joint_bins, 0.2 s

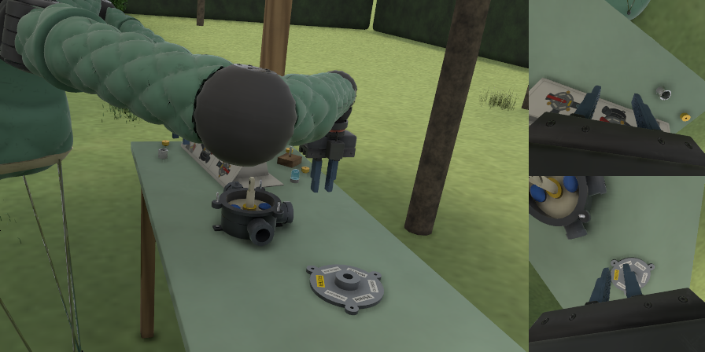R joints 79 87 -86 123 -95 84 -34, 567 -520 182, 0 0 -100, 94 -33 0, 23. L joints 86 42 -103 128 78 -79 87, 559 88 113, -1 0 -100, 0 100 0, 56. Torso joints 729. Base. Camera -204 -1248 596, 60 72 -36, 79 -61 9

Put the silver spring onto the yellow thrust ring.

127 128 127 128 127 127 128 53 126 150 124 130 123 133 109 129 131 128 128 128
